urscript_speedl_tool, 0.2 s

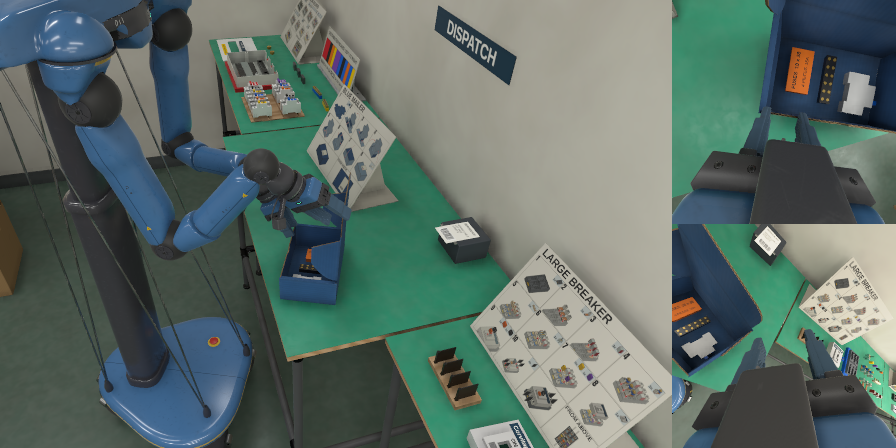R 26 741 955, 72 68 16, 66 -60 -45, 57. L -100 984 1201, 46 89 -5, -12 1 -99, 37. Base. Camera 1076, 2 63 78, 100 -4 0

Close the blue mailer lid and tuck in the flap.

speedl(in_tool([0.182, 0.062, 0.053, -0.26, -0.23, -1.22]), a=5) # right
rq_move(100) # right
speedl(in_tool([0.000, 0.000, 0.000, 0.00, 0.00, 0.00]), a=5) # left
rq_move(152) # left
set_base([0.000, 0.000, 0.00])
